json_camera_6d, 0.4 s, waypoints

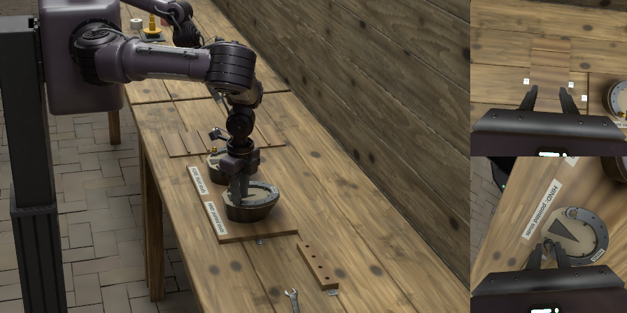R 11 100 1858, -1 89 45, 60 -35 71, 26. L -64 -199 2288, 40 77 50, 25 44 -86, 44. Camera 1029, 2 -89 -45
{"right": {"position": [0.011, 0.100, 1.858], "rotation": [-0.797, -0.282, 0.535, 0.604, -0.353, 0.714], "gripper": 0.026}, "left": {"position": [-0.064, -0.199, 2.288], "rotation": [0.882, -0.471, 0.018, 0.251, 0.437, -0.864], "gripper": 0.044}}

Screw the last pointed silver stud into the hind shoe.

{"right": {"position": [0.011, 0.099, 1.858], "rotation": [-0.796, -0.282, 0.536, 0.605, -0.352, 0.714], "gripper": 0.000}, "left": {"position": [-0.064, -0.199, 2.288], "rotation": [0.882, -0.471, 0.018, 0.251, 0.437, -0.864], "gripper": 0.044}}
